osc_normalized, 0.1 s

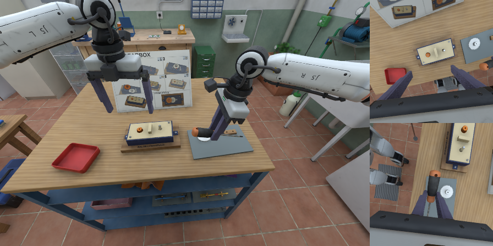R 490 -88 989, 2 20 -98, 99 14 5, 28. L 516 199 1073, 0 0 -100, 0 -100 0, 128. Camera 152 3 1370, 71 2 -70, 3 -100 0

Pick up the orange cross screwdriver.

[-0.050, 0.095, 0.046, 0.154, 0.005, -0.037, 1.00, -0.005, -0.007, 0.003, -0.008, 0.000, 0.002, -1.00]
